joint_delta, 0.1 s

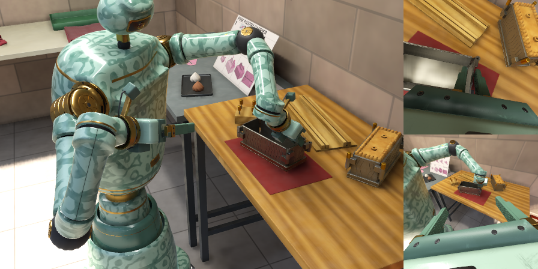R joints 41 46 26 121 -101 122 -73, 376 -279 333, 23 91 -35, 96 -16 22, 110. L joints 113 11 -119 84 -141 113 97, 588 158 94, 32 56 -76, 87 -49 1, 18. Torso joints 276. Base. Camera 797 -1020 799, -36 79 -50, 92 40 -4

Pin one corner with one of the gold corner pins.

L542504506507522520469500 B500500500
